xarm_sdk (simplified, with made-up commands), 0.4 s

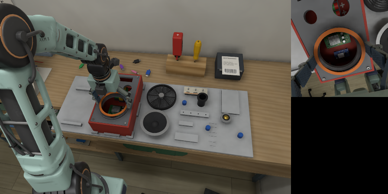R 401 18 125, 1 -1 -100, -4 -100 1, 121. Base. Camera -47 -259 862, 55 17 -82, 17 -98 -9
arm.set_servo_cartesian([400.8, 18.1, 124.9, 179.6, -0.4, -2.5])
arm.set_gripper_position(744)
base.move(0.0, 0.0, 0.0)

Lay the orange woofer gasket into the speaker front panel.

arm.set_servo_cartesian([399.7, 22.2, 123.5, 180.0, -0.7, -2.5])
arm.set_gripper_position(722)
base.move(0.1, 0.1, 0.0)
